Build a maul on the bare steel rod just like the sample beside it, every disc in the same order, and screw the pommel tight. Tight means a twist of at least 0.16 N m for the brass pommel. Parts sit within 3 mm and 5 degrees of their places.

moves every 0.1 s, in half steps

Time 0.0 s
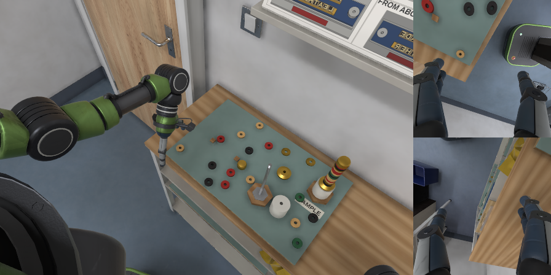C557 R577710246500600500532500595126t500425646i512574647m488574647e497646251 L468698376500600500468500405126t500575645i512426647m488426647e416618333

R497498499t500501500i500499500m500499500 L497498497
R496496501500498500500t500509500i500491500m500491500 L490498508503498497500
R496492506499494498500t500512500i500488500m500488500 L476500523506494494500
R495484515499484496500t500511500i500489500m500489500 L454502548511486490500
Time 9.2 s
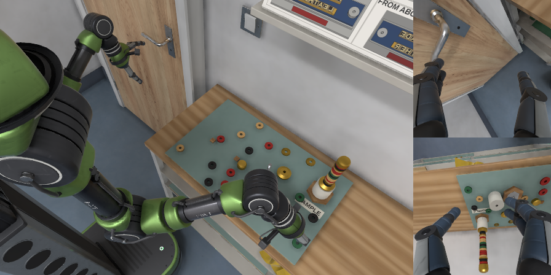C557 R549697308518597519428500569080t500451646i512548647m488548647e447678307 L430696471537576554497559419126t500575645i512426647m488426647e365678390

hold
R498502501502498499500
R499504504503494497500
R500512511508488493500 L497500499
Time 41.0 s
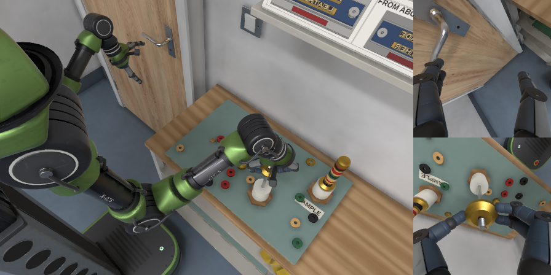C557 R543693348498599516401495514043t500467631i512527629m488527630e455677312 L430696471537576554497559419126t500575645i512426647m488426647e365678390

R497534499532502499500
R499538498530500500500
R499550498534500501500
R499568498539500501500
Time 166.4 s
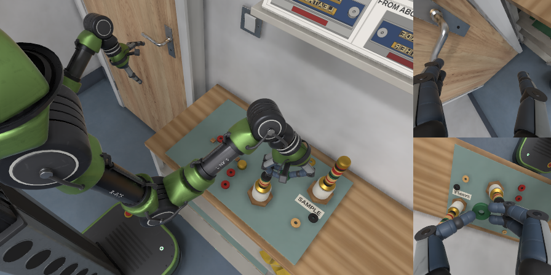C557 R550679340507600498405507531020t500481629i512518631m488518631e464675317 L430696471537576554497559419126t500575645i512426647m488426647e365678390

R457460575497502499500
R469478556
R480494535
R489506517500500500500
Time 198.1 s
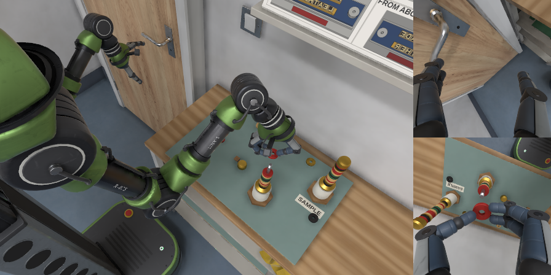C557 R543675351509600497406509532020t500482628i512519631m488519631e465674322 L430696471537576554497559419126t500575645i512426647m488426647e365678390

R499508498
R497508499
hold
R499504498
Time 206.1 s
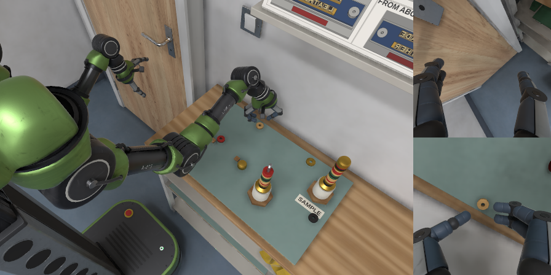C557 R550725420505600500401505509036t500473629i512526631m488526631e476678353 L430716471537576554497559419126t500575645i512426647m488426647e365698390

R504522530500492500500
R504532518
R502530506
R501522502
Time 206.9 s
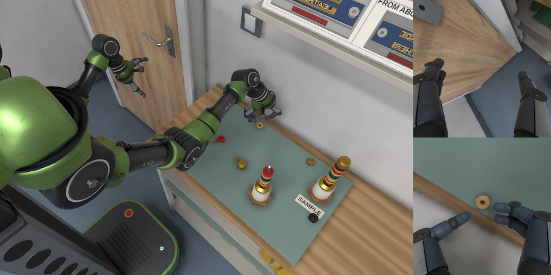C557 R551732424505600500400505506036t500473629i512526631m488526631e477675356 L430716471537576554497559419126t500575645i512426647m488426647e365698390

hold
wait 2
R499516496
R499532496
R499544496
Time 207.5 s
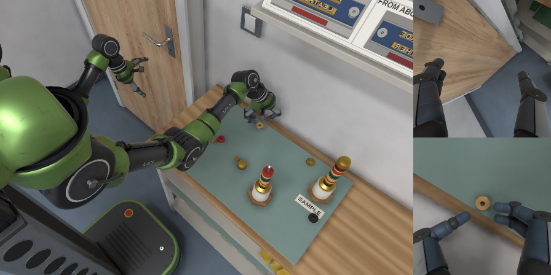C557 R551734424505600500400505506036t500473629i512526631m488526631e478675356 L430716471537576554497559419126t500575645i512426647m488426647e365698390

R499544498t500504500i500496500m500496500
R499536498t500505500i500495500m500495500
R497528499i500495500m500495500
R497516499t500505500i500495500m500495500
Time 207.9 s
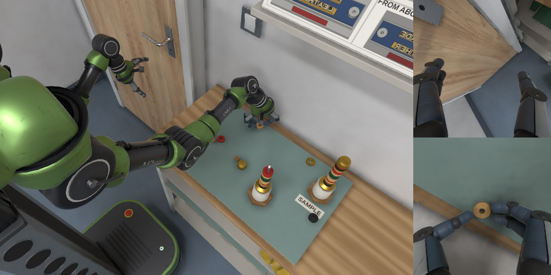C557 R551741424505600500400505506028t500477629i512522631m488522631e478675356 L430716471537576554497559419126t500575645i512426647m488426647e365698390

Rt500505500i500495500m500495500
R499502498t500505500i500495500m500495500
Rt500499500i500499500m500495500
Rt500502499i500498499m500498499
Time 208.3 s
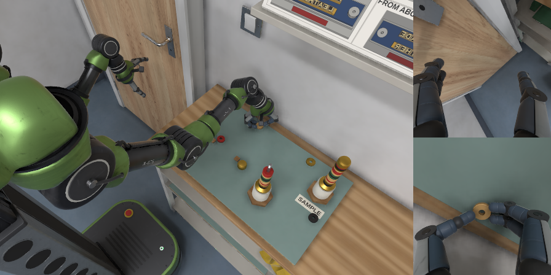C557 R551741424505600500400505506021t500480629i512518631m488518631e478675357 L430716471537576554497559419126t500575645i512426647m488426647e365698390

Rt500504498i500496498m500497498
Rt500505498
Rt500506498i500495498m500496498
Rt500505498m500495498
Rt500506497m500495497
Ri500494497m500494497
hold
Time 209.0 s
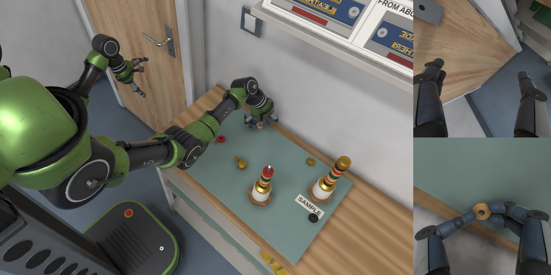C557 R551741424506600500400506506020t500482628i512518631m488518631e478675357 L430716471537576554497559419126t500575645i512426647m488426647e365698390

R499496496t500508497i500493497
R499490496
R499476496t500509496i500492497m500493497
R499462498t500510495i500492496m500492496
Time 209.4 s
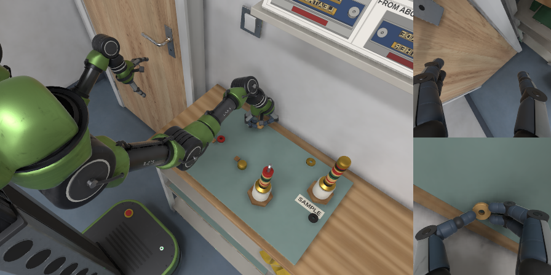C557 R551740424505600500400505506019t500482629i512518631m488518631e478675356 L430716471537576554497559419126t500575645i512426647m488426647e365698390

R498442494
R498426488
R496412470
R494404447
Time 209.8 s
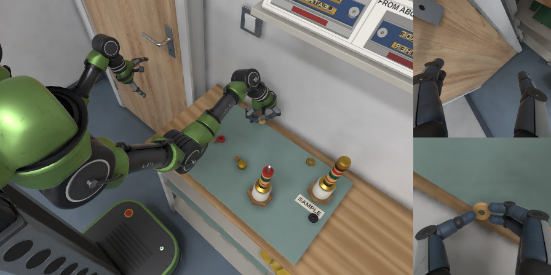C557 R551728421506600500400506506019t500482629i512518631m488518631e477677354 L430716471537576554497559419126t500575645i512426647m488426647e365698390

R490404423
R489404409
R487408398
R485412393
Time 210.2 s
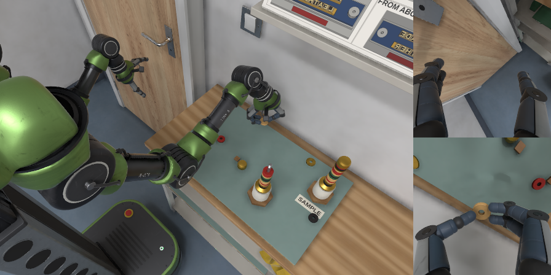C557 R549712407506600501400506506019t500482629i512518631m488518631e474683346 L430716471537576554497559419126t500575645i512426647m488426647e365698390

R486416388499500498500
R485418386
R485420386
R485420386497502499500
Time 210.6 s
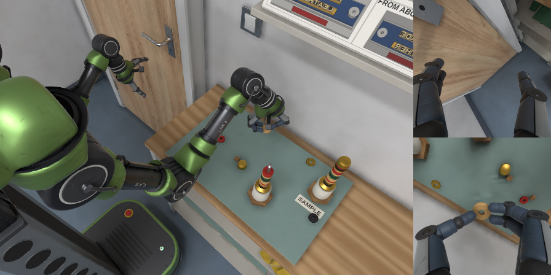C557 R547699388507600501400507506019t500482629i512518631m488518631e472687338 L430716471537576554497559419126t500575645i512426647m488426647e365698390

R485422386
R486422384
R486422384
R486422384
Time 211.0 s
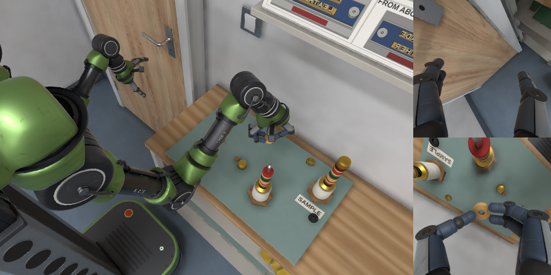C557 R545686370508600501401508507019t500482629i512518631m488518631e472689332 L430716471537576554497559419126t500575645i512426647m488426647e365698390

R486428390499500498500
R487436398
R489450417
R491468439
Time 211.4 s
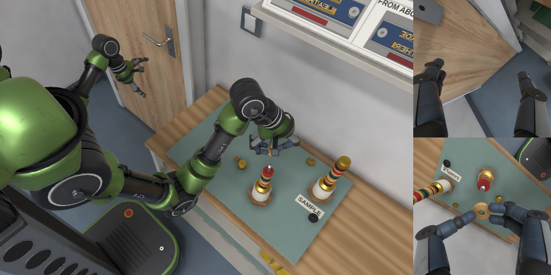C557 R543676354509600501401508506019t500482629i512518631m488518631e475689328 L430716470537576554497559419126t500575645i512426647m488426647e365698390

R495486463498500501500
R496502482
R497508492
R497508497t500511493i500491496
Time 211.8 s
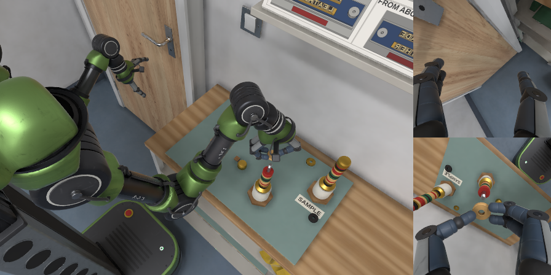C557 R543676351508600500401508506019t500482629i512518631m488518631e475690326 L430716471537576554497559419126t500575645i512426647m488426647e365698390

R497506499
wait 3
R499500498
hold
hold
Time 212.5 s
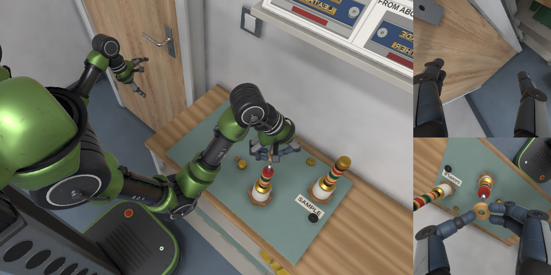C557 R543677351508600500401508506019t500482629i512518631m488518631e474690326 L430716471537576554497559419126t500575645i512426647m488426647e365698390

hold
R497512491
R496524482
R496530482
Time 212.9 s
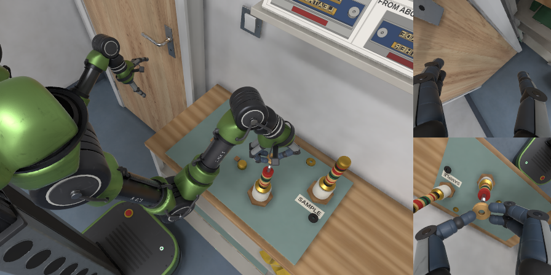C557 R543679349508600500401508506019t500482629i512518631m488518631e473691324 L430716471537576554497559419126t500575645i512426647m488426647e365698390

R496528489
R498522494
R497522497502500499500
R499520496512500498500
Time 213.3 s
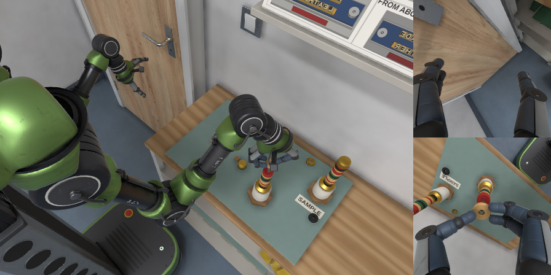C557 R543683348508600501401508506019t500482629i512518631m488518631e469692322 L430716471537576554497559419126t500575645i512426647m488426647e365698390

R498522494523500498500
R498526494521500499500
R497528497
R497522499
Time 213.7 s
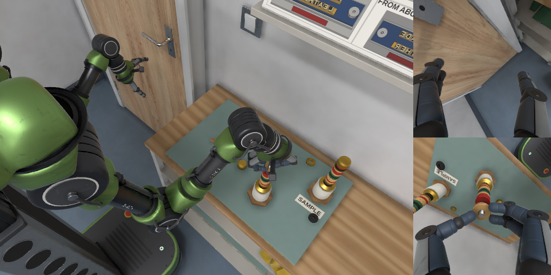C557 R543687348509599510401508507019t500482629i512518631m488518631e465694318 L430716470537576554497559419126t500575645i512426647m488426647e365698390

R497512499502500499500
hold
hold
hold
R498508501487500500500
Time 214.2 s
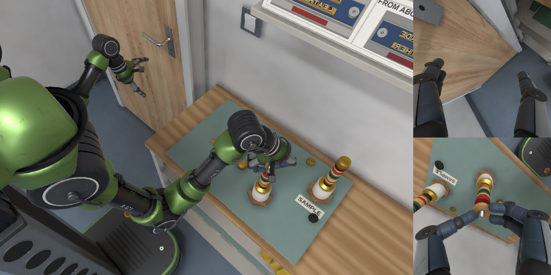C557 R543689348509599511401508507019t500482629i512518631m488518631e464695317 L430716471537576554497559419126t500575645i512426647m488426647e365698390

R499520503477500502500
R499526504477500502500
R499522503t500508495i500493497m500494497
R498514501t500503498i500498499m500498499
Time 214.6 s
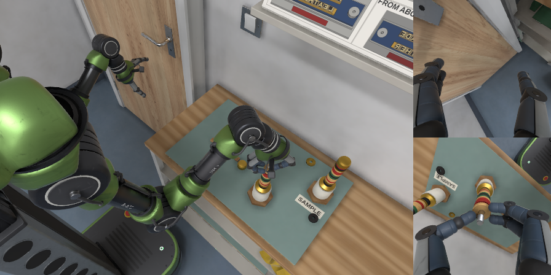C557 R543692348508600500401508506019t500482629i512518631m488518631e463695319 L430716471537576554497559419126t500575645i512426647m488426647e365698390

R497508499t500499500i500501500m500501500
Rt500498500i500502500m500502500
Rt500496500i500504500m500504500
Rt500495500i500505500m500505500
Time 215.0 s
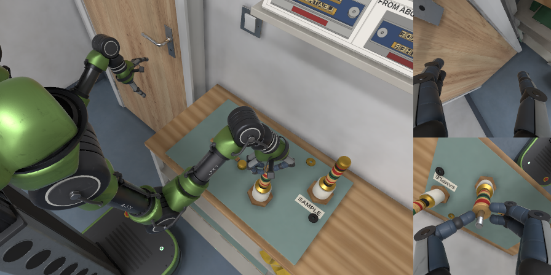C557 R543694348508600500401508506023t500480628i512520631m488520631e462695319 L430716470537576554497559419126t500575645i512426647m488426647e365698390

Rt500494501i500506500m500506500
Rt500495501
hold
R498494501t500497501i500503500m500503500
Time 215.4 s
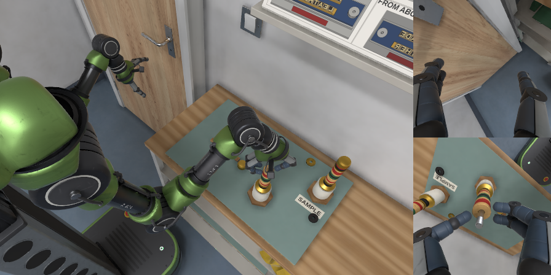C557 R543694348508600500401508506035t500474629i512526631m488525631e462695319 L430716471537576554497559419126t500575645i512426647m488426647e365698390

R499486504t500498500
R502482518500502500500t500498500
R505486537498506501500
R517502553498508501500
